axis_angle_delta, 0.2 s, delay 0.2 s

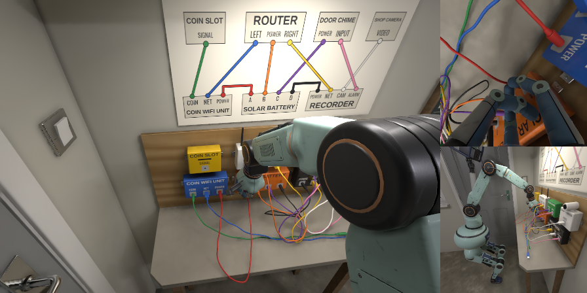R 559 36 876, 28 -1 -96, 96 0 28, 15, tips 0 29 101, 6 -6 142, -7 -5 142. Base. Head -8 34. Camera 67 198 1428, 82 -11 -56, -13 -99 0

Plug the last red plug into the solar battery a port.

position: 0.7 0.1 0.1; rotation: -0.01 -0.99 0.14 0.6; gripper: 2.0; thumb: 0.0 0.0 0.0; index: -1.9 0.7 -0.9; middle: 2.0 0.5 -0.9
base: 0.0 0.0 0.0
